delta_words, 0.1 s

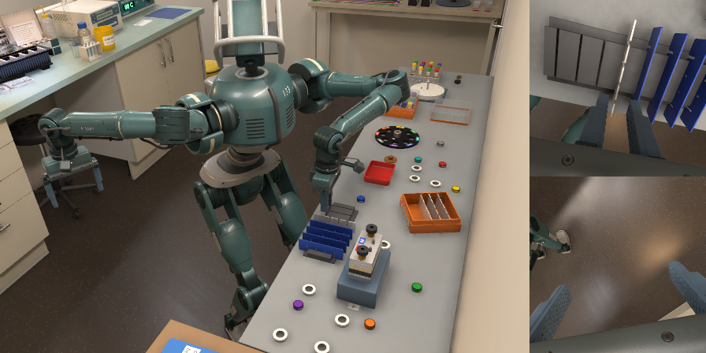R -533 723 1053, 0 100 0, -82 0 -57, 110. L 133 829 1104, 0 100 0, -41 0 -91, 22. Base. Camera 915, -3 55 84, 100 5 0

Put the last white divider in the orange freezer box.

R right 0 L down 5 B500500500
